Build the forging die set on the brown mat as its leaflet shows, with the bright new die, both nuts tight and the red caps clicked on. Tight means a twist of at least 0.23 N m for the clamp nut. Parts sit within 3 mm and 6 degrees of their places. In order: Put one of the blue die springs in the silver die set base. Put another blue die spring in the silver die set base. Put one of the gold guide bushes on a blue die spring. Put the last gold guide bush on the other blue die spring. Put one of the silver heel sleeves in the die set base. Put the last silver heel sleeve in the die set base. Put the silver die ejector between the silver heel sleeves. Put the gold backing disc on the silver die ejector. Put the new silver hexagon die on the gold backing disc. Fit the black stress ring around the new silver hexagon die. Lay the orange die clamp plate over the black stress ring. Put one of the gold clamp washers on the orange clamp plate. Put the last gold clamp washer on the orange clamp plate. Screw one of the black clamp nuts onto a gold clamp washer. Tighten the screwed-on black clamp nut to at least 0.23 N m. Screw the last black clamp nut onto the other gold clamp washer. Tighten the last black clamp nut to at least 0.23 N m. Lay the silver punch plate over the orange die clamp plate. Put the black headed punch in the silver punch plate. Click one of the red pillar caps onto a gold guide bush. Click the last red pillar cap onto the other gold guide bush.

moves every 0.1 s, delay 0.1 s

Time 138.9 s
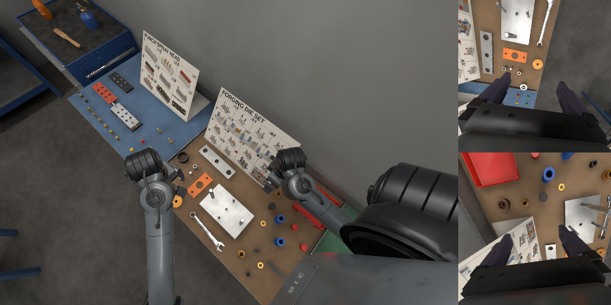C566 R546685306500600500432500427094e600636237 L452662295500600500432500427094e465636211 E453566

hold
R500497500 L500497500
R500490500e500491500 L500490500e500491500
R500482500e500482500 L500482500e500482500
R500479500e500478500 L500479501e500478500
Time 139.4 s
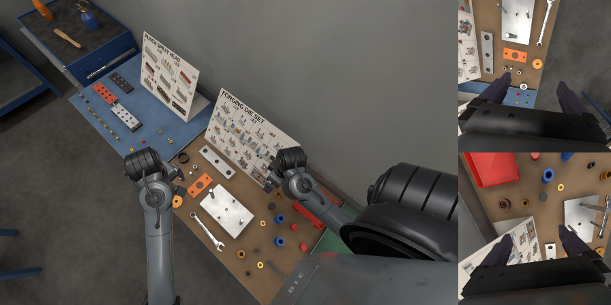C566 R546682306500600500432500427094e600634238 L452659295500600500432500427094e465634211 E453566

R500482500e499480499 L500482500e501480500
R500487500e498484499 L500487500e501485499
hold
hold
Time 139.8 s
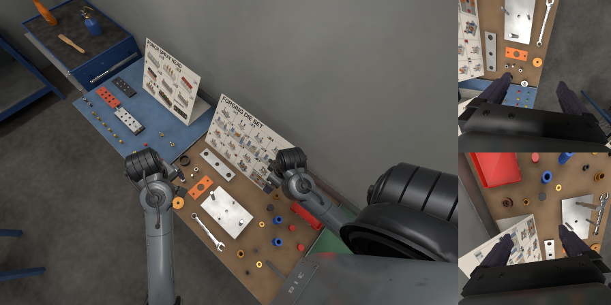C566 R548688303500600500433500426094e603639235 L454665291500600500433500426094e469639207 E453566

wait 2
L500499500
hold
L500502499
L500506496501501499500
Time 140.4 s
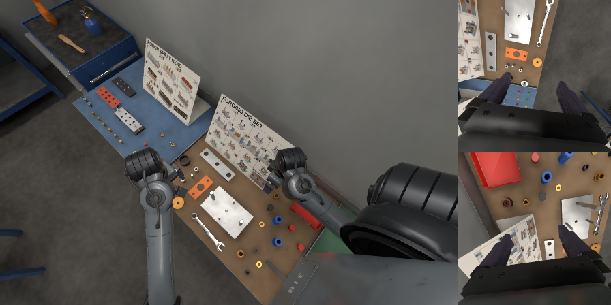C566 R548688303500600500433500426094e603639235 L454665291500600500433500426094e469639207 E453566

L499510491503502497500
L497515487504502496500
L496520483505502496500
L495523477505502496500e522514473
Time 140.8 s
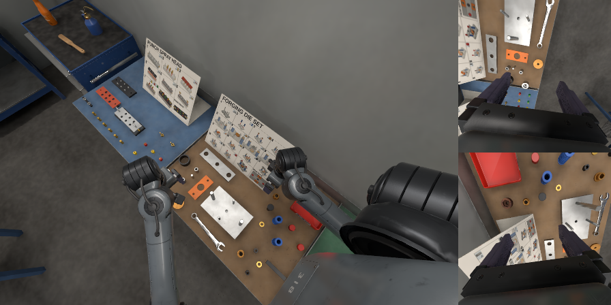C566 R548688303500600500433500426094e603639235 L454670286505600505431506428094e474643199 E453566

L493526471505501497500e526514468
L491529464505502498500e527512464
L487531453504506500500e527510459
L485532441501510501500e528508456
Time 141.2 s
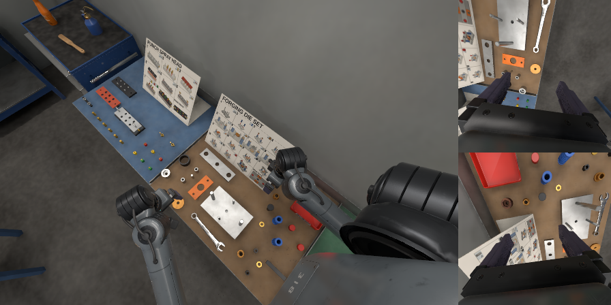C566 R548688303500600500433500426094e603639235 L450682272509599512429515432094e486649184 E453566

L486531434499512503500e528504456
L487528431498513504500
L489524430497512504500
L490519433496512504500
